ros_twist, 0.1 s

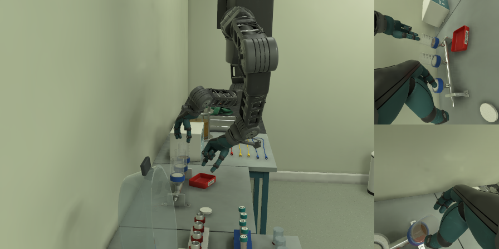R 260 21 204, 0 0 -100, 64 -77 0, 59, tips 15 11 124, 24 85 125, 6 85 125, -10 40 65. L 134 292 174, 49 29 -82, -50 86 1, 38, tips 15 -11 125, 15 -83 126, 6 -44 74, -10 -40 66. Base. Camera 61 1831 718, 10 -97 -24, -99 -10 1

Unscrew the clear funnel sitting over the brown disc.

right_twist: {linear: {x: 0.009, y: -0.011, z: -0.117}, angular: {x: 0.00, y: 0.00, z: 0.00}}
right_gripper: {position: 0.039}
right_thumb: {thumb_x: 0.013, thumb_y: 0.168, thumb_z: -0.021}
right_index: {index_x: -0.010, index_y: -0.094, index_z: -0.010}
right_middle: {middle_x: 0.000, middle_y: -0.095, middle_z: -0.023}
right_ring: {ring_x: 0.000, ring_y: 0.000, ring_z: -0.010}
left_twist: {linear: {x: 0.000, y: 0.000, z: 0.000}, angular: {x: 0.00, y: 0.00, z: 0.00}}
left_gripper: {position: 0.038}
left_thumb: {thumb_x: 0.000, thumb_y: 0.000, thumb_z: 0.000}
left_index: {index_x: 0.000, index_y: 0.000, index_z: 0.000}
left_middle: {middle_x: 0.000, middle_y: 0.000, middle_z: 0.000}
left_ring: {ring_x: 0.000, ring_y: 0.000, ring_z: 0.000}
cmd_vel: {linear: {x: 0.000, y: 0.000}, angular: {z: 0.00}}
